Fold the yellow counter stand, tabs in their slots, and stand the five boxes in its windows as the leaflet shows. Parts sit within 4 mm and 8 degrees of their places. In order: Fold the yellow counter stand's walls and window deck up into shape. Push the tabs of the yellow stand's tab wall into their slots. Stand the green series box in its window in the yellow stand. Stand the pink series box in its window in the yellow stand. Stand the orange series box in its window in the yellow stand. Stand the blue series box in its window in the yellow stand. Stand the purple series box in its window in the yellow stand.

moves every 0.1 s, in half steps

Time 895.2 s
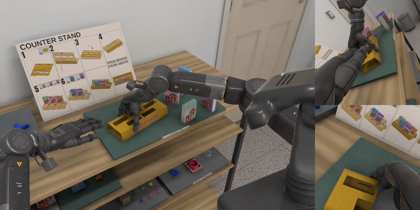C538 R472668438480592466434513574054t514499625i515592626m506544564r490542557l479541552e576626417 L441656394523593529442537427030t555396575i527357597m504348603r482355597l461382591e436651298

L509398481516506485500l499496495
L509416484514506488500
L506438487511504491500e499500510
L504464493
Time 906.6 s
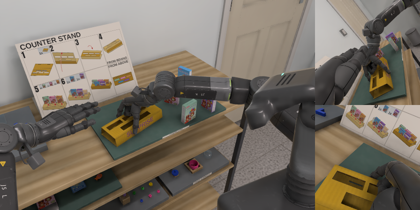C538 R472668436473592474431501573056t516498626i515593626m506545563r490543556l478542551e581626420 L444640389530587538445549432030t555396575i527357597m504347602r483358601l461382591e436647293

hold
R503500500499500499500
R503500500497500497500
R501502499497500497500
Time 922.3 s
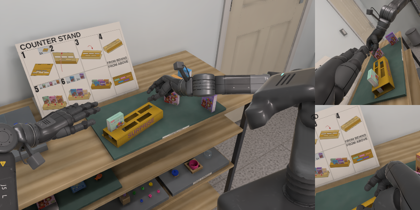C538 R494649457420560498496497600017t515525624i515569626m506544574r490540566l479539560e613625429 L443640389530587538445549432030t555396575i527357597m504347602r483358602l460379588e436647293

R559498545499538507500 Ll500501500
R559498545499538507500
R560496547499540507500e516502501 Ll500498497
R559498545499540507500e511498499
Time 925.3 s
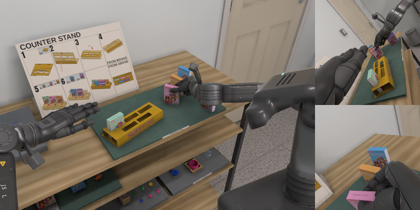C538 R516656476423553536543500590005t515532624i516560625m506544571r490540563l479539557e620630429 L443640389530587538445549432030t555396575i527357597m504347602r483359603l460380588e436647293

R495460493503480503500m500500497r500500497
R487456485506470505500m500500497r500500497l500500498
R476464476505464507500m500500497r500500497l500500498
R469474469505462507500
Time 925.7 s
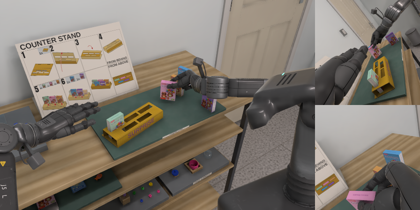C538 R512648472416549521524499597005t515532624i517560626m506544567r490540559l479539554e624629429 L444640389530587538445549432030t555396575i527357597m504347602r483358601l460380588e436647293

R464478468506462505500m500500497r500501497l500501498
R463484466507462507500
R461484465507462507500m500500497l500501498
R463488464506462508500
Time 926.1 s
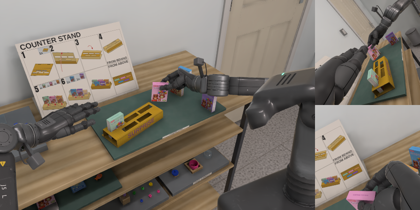C538 R504645465411545500498495600005t515532624i517560626m506544564r491541557l479541552e625629429 L443640389530587538445549432030t555396575i527357597m504347602r483358601l460380588e436647293

R461486465506460505500m500501498r499501499l500501499e489490501
R461488465506460505500e484480499
R461486465507462507500e477470498
R460488464506462508500t502511497r500502499e471460496
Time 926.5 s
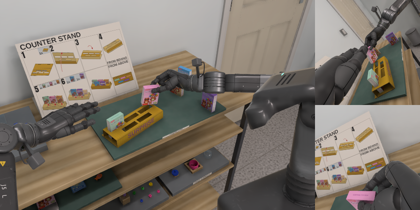C538 R495643457412542478471489595006t515532624i517560626m506545563r490542556l478541551e622626429 L443640389530587538445549432030t555396575i527357597m504347602r483358601l460379588e436647293

R460488464505462507500e460440491
R459490462506462505500
R459490465507462507500
R460494467507462507500
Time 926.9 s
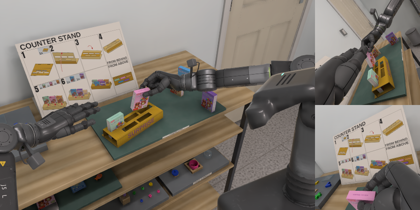C538 R487642449419540457448484584006t516532624i517560626m506545563r490543556l478541551e612611426 L443640389530587538445549432030t555396575i527357597m504347602r483358601l460379588e436647293

R463498466507462507500
R469510466504466504500e436502488
R475518472503474503500e453524498 Lr500501500
R488514484500486503500 Lr499497496
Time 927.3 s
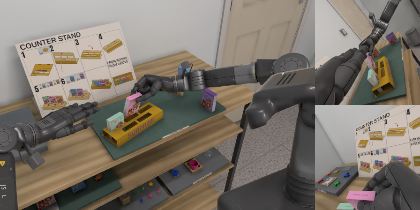C538 R480644443428540443432480571006t516532624i517560626m506545563r490543556l478541551e599608422 L443640389530587538445549432030t555396575i527357597m504347602r483360603l460379588e436647293

hold
hold
hold
Lr500497496
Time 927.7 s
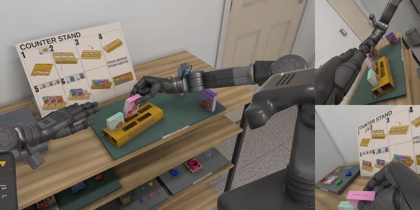C538 R480644443429539442432480570006t516532624i517560626m506545563r490543556l478541551e598609423 L443640389530587538445549432030t555396575i527357597m504347602r482358601l460379588e436647293

R501500499500502500500 Ll500501500
R503506500500506500500
R506508500500506500500 Ll500498497
R510508498
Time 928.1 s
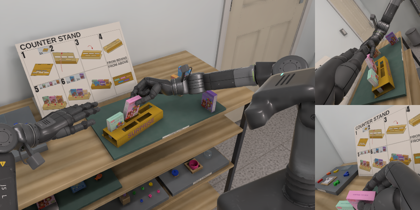C538 R480646443427539444434480572006t516532624i517560626m506545563r490543556l478541551e600610423 L443640389530587538445549432030t555396575i527357597m504347602r483358601l461381590e436647293

R510506498
R510508498
R506508500499500499500
R501508501498500496500
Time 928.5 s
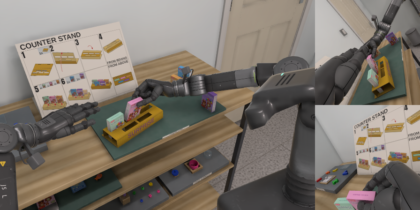C538 R481648443427539444434481572006t516532624i517560626m506545563r490543556l478541551e601611424 L443640389530587538445549432030t555396575i527357597m504347602r483358601l461380589e436647293

R496506502500500492500e478494494
R493504502499500489500
R493504502498500487500
R494506500498500487500e472484486
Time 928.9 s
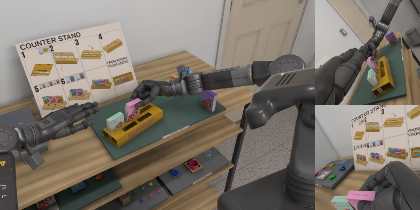C538 R480650444431544443432487572006t516532624i517560626m506545563r490543556l478541551e597609422 L443640389530587538445549432030t555396575i527357597m504347602r483358601l461380589e436647293

R494506500498500487500
R494504500498502487500
R493506499498500487500e474490484
R494506500498500487500 Le500506503
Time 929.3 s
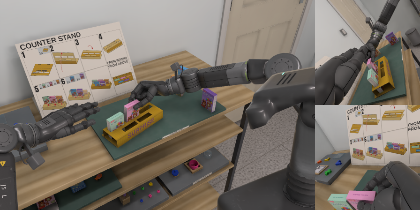C538 R478652444435549442432494573006t516532624i517560626m506545563r490543556l478541551e592606419 L443640389530587538445549432030t555396575i527357597m504347602r483358601l461380588e436647293

R494506500498500487500
R494508500498500487500
R496504499500500492500
R501508499
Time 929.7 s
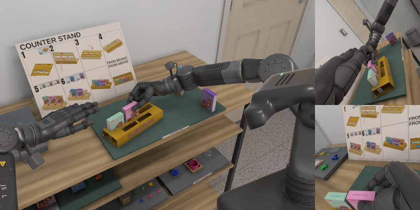C538 R477654444438553442431500573006t516532624i517560626m506545563r490543556l478541551e587604416 L443640389530587538445549432030t555396575i527357597m504347602r483358601l461379588e436647293

R504510498e503516506
R504510498
R503508500
hold
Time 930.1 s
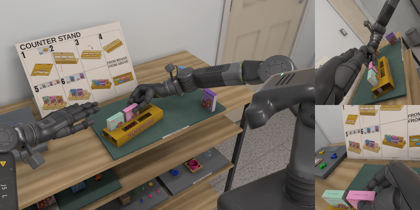C538 R477656444438553442431500573006t516532624i517560626m506545563r490543556l478541551e588606418 L443640389530587538445549432030t555396575i527357597m504347602r483358601l461379588e436647293

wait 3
Rt502509498i501490497
Rt501504499i500496499
Rt500499500i500501500
Ri500501500
Rt500498500i500502500
R503498497t500498500i500502500
Rt500495500i500505500m500500501
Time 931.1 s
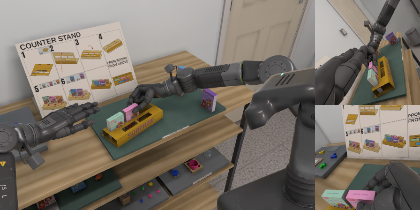C538 R477656444438553442431500573009t516529624i516562626m506545563r490543556l478541551e588606418 L443640389530587538445549432030t555396575i527357597m504347602r483358601l461379588e436647293

Rt499495500i499506500m500501503r500499502l500499504
Rt499498500i499505499m500499506r500498506l500499503
Rm500500506r500498504l501498506 Ll500501500
R503496500m500498507r500498506l501499504
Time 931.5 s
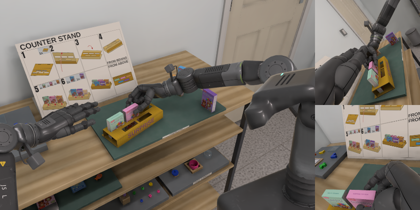C538 R477656444438553442431500573016t516526624i516568625m506545568r490541560l478540555e588606418 L443640389530587538445549432030t555396575i527357597m504347602r483358601l461379588e436647293

R507482501500508500500m500499505r500499505l501499504 Ll500501500
R510462504500518500500t499499500m500499504l500500502 Ll499496495
R520454513499528501500l500500502
R534462525499534501500i499501500r500500501
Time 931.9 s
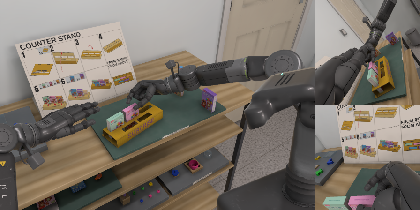C538 R478651445432553449440500580016t515525624i516569625m506543573r490540565l479539559e591600416 L443640389530587538445549432030t555396575i527357597m504347602r483358601l461380589e436647293

R544478535500538500500t500499500m500500501r500500501
R546486539500540500500
R544494537500540500500
R546496539500538500500
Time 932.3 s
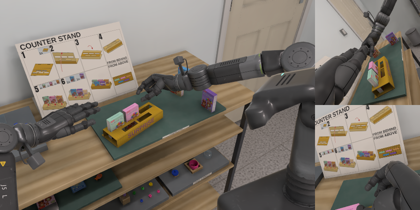C538 R486648454421553469463500593017t515525624i515570625m506543574r490540566l479539560e601596418 L443640389530587538445549432030t555396575i527357597m504347602r483358601l461380588e436647293

R546500539500538500500
R546500539500538500500
R544500537500538500500
R544500537500538500500
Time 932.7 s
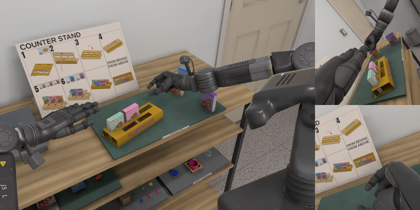C538 R495648463415553491489500599017t515525624i515570625m506543574r490540566l479539560e609599420 L443640389530587538445549432030t555396575i527357597m504347602r483358601l461379588e436647293

R543500536500538500500
R543498539500540500500 Lr500501500
R541498538500540500500 Lr500497496
R543500539500540500500
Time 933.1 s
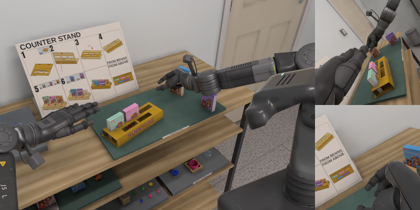C538 R503648471416553514517500599017t515525624i515570625m506543574r490540566l479539560e611599421 L443640389530587538445549432030t555396575i527357597m504347602r483360603l461379588e436647293

R541500538500538500500
R541500538500538500500
R540500539500538500500
R540500539500538500500
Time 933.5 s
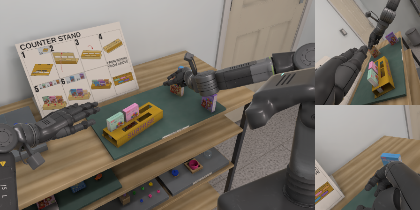C538 R511649480423553535542500591017t515525624i515570625m506543574r490540566l479539560e609599421 L443640389530587538445549432030t555396575i527357597m504347602r483358601l461379588e436647293

R542500540500540500500
R540500539500540500500
R537500536500534500500
R534502534500528500500
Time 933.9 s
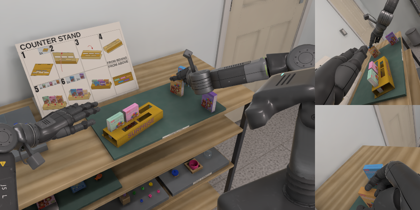C538 R519649489434553554564501577017t515525624i515570625m506543574r490540566l479539560e605600420 L443640389530587538445549432030t555396575i527357597m504347602r483358601l461379588e436647293

R525502523500518500500
hold
hold
hold
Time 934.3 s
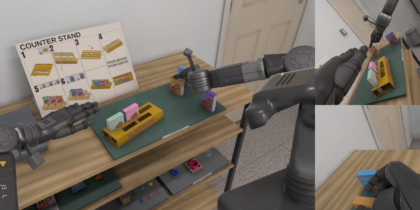C538 R522650492439553559570501572017t515525624i515570625m506543574r490540566l479539560e604601421 L443640389530587538445549432030t555396575i527357597m504347602r483358601l461379588e436647293

R503508500501500499500
R503522500 Ll500501500
R503530500
R503528500 Ll499498497
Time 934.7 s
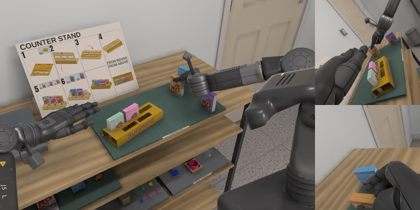C538 R522654492439553559570500572017t515525624i515570625m506543574r490540566l479539560e603603421 L443640389530587538445549432030t555396575i527357597m504347602r483358601l461382591e436647293

R501518499 Ll499496495
Lr500501500
Lr499497496
Rt500503500i500498500
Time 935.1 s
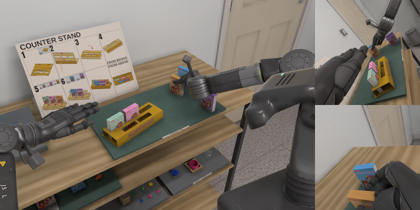C538 R522656492439553559570500572017t515525624i515570625m506543574r490540566l479539560e603604422 L443640389530587538445549432030t555396575i527357597m504347602r483359603l461380589e436647293

Rt500505500i500496500
Rt500505500i500496500 Lr500496495
Rt500505500i500496500
Rt500504500i500496500
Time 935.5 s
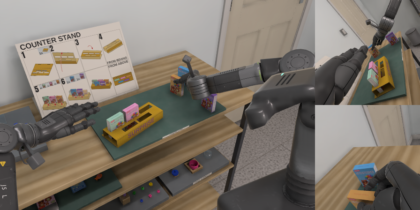C538 R522656492439553559570500572009t515530624i515565625m506543574r490540566l479539560e603604422 L443640389530587538445549432030t555396575i527357597m504347602r483358601l461380588e436647293

Rt500504500i500495500
Rt500504500i501495500
Rt500500499i500497500 Lr500501500
Rt500504499i500496499 Lr500497496
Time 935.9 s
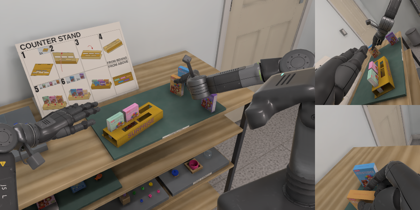C538 R522656492439553559570500572006t515532624i515562626m506543574r490540566l479539560e603604422 L443640389530587538445549432030t555396575i527357597m504347602r483360603l461379588e436647293

Rt501509497i501492497m500500497r500500497l500500498
R503496497t501513496i502490496l501500497
R500484494501492501500m500500497r500500497
R495474487503482503500i502490497m500500497r500500497l501501497
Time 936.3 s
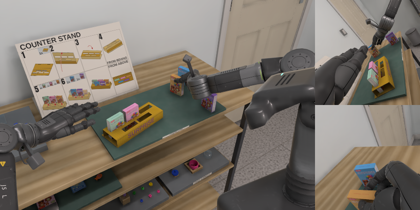C538 R522655492437552557567500574004t515534624i516562625m507544571r490540563l479539557e603604422 L443640389530587538445549432030t555396575i527357597m504347602r483358601l461379588e436647293

R489470479503470503500m500500497r500500497
R483476474506464503500t501510497m500500497l500500498
R480480471507460504500i501489497m500500497r500500497l500500498
R480484471506460505500
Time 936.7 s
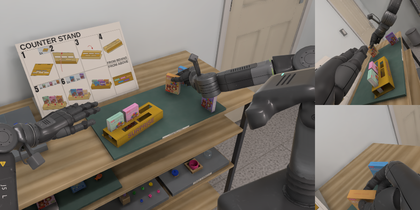C538 R517650486424549542547498588004t515534624i516562625m507544567r490540559l479540554e611602422 L443640389530587538445549432030t555396575i527357597m504347602r483358601l461379588e436647293

R480484471504460504500m500500497r500501497l500501498
R479486470504460504500
R479486470506460505500m500500497l500501498e536524511
R479488470506460505500m500501498r499501499e536536517
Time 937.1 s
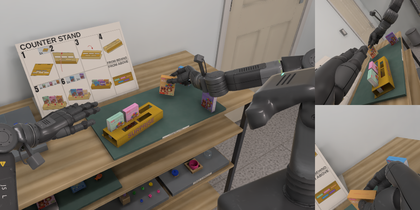C538 R512648479414546521521495598004t515534624i515562625m507544564r490541557l478541552e619604423 L443640389530587538445549432030t555396575i527357597m504347602r483358601l460379588e436647293

R480488471506460505500e536542514
R477488471506460505500e528546514
R477484471506460505500m500501499r500501499l500501499e522542512
R477486471506460505500e512540511 Ll500501500
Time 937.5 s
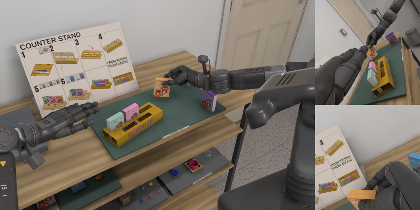C538 R507645473410543498494492599005t515534624i515562625m507545563r490542556l478542551e625612426 L443640389530587538445549432030t555396575i527357597m504347602r483358601l460379588e436647293

R477484471506460505500e505528507
R477488471504460504500e492510503 Ll500498497
R476486470506460505500 Lr500501500l499496495
R474488469507460504500 Lr499497496
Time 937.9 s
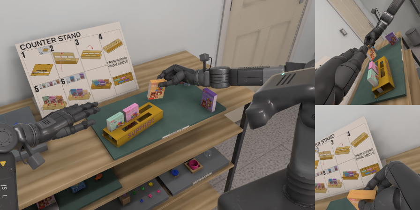C538 R501643466412541475467487594005t515534624i515562625m507545563r490542556l478542551e624615427 L443640389530587538445549432030t555396575i527357597m504347602r483360603l461380589e436647293

R473490470507462504500
R473490470506462505500
R473498470504460504500
R473500470504460504500
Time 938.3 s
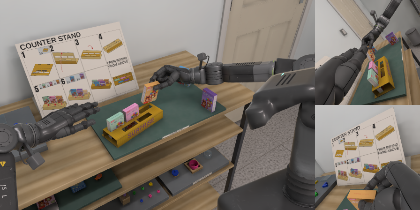C538 R496642460421540453443482580005t515534624i515562625m507545563r490542556l478542551e615611426 L443640389530587538445549432030t555396575i527357597m504347602r482358601l461380588e436647293

R475508472504466504500 Lr500497496
R482516475504472504500
R489512485503484503500
R498504493
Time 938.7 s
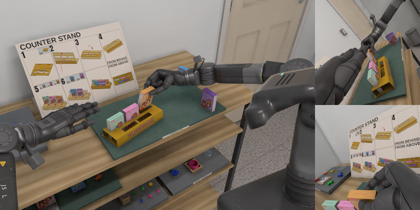C538 R492645455429540442431479570005t515534624i515562625m507545563r490542556l478542551e607614426 L443640389530587538445549432030t555396575i527357597m504347602r483358601l460380588e436647293

hold
hold
hold
R504500498499502501500
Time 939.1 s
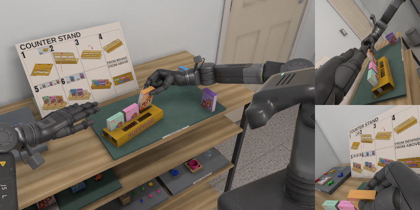C538 R492645455429540442432479570005t515534624i515562625m507545563r490542556l478542551e607614426 L443640389530587538445549432030t555396575i527357597m504347602r483358601l460379588e436647293

R508504497499506504500
R511506497500506506500
R511506497
R510506498
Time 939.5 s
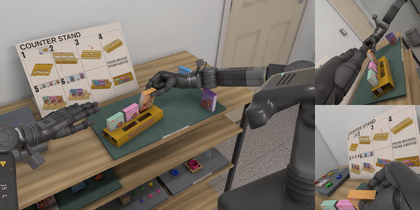C538 R494646455426538444434478572005t515534624i515562625m507545563r490542556l478542551e610616427 L444640389530587538445549432030t555396575i527357597m504347602r483358601l460379588e436647293

R508508497
R504508501498500496500
R500506503498500493500
R496504502500500492500t502510498r500501500
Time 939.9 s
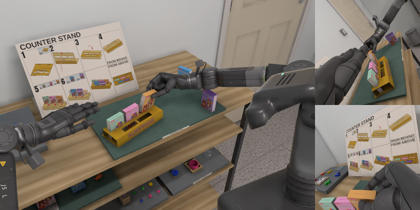C538 R494649455427540444434480572005t515534624i515562625m507545563r490542556l478542551e610616427 L443640389530587538445549432030t555396575i527357597m504347602r483358601l460379588e436647293

R494506500498500490500
R493504502498500487500
R493504502496500486500
R494504500498500487500
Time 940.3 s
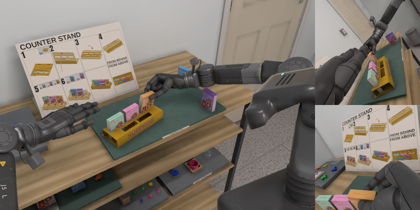C538 R492650456431545443432488572005t516534625i515562625m507545563r490543556l478542551e605612425 L443640389530587538445549432030t555396575i527357597m504347602r483358601l460379588e436647293

R494506500498500487500
R494508500498500487500 Ll500501500
R493506499498500487500
R494506497498500487500 Ll500498497
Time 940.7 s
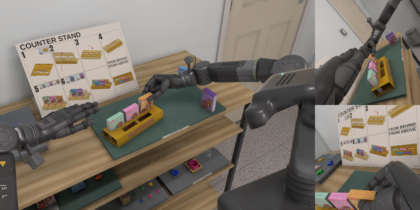C538 R490652456435550442431495573005t516534625i515562625m507545563r490543556l478542551e600609423 L443640389530587538445549432030t555396575i527357597m504347602r483358601l461382591e436647293

R496506499499502489500
R499506499
R500508500500500497500
R503510500 Ll499497496
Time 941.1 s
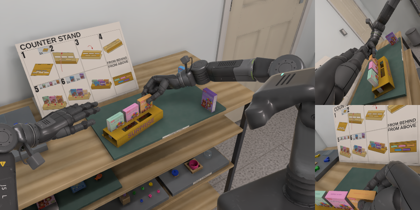C538 R490654456437552442431498573005t516534625i515562625m507545563r490543556l478542551e597608422 L443640389530587538445549432030t555396575i527357597m504347602r483358601l461380589e436647293

R501510499
R503506497
R503502497
hold
hold
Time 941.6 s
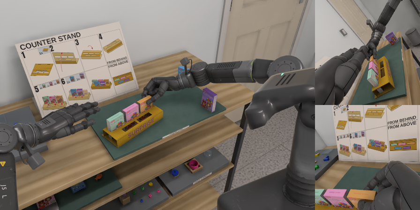C538 R490656456437552442431498573005t516534625i515562625m507545563r490543556l478542551e597609422 L443640389530587538445549432030t555396575i527357597m504347602r483358601l461379588e436647293

Rt500507498i501492498
Rt500502499i500498499
Rt500499500i500501500
Rt500499500i500501500 Lr500501500
Rt500498500i500502500 Lr500497496
Rt500497500i500502500
Rt500493500i500505500m500500502r500499502l500499501
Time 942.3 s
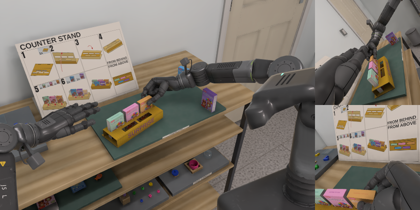C538 R490656456437552442431498573009t516531625i515564625m507545563r490543556l478542551e597609422 L443640389530587538445549432030t555396575i527357597m504347602r483359602l461379588e436647293

Rt500495500m500499503r500498504l500499503
Ri500502500m500498507r500499503l501498506
Rt499499500m500498508r500499506l501499504
R503492500m499499507
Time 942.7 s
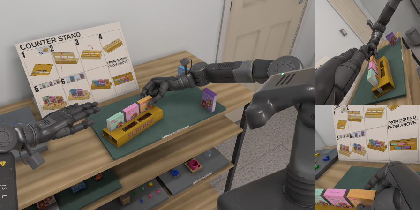C538 R490656456437552442431498573015t516526625i515568625m507543569r490541560l478540556e597609422 L443640389530587538445549432030t555396575i527357597m504347602r483358601l461379588e436647293

R503476500m499500505r500500504l501498503
R504456501t500498500i500501500r500500502
R512440508r500500502l500499503 Ll500501501
R518440513 Ll500498497
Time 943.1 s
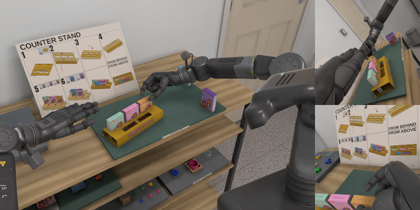C538 R490649457437552442431498573016t515525625i515569625m506543574r490541565l479538558e597605421 L443640389530587538445549432030t555396575i527357597m504347602r483358601l461379588e436647293

R516460509r500499501
hold
R503496500
hold
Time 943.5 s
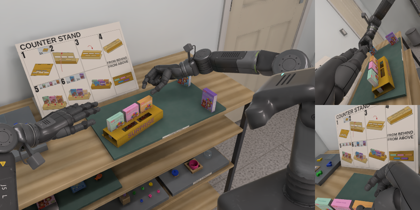C538 R492644458437552442431498573017t515524625i515569625m506543574r490540566l478539559e597603420 L443640389530587538445549432030t555396575i527357597m504347602r483358601l461379588e436647293

Ll499498497
R501496499
R497492503503502503500
R491484510507506507500
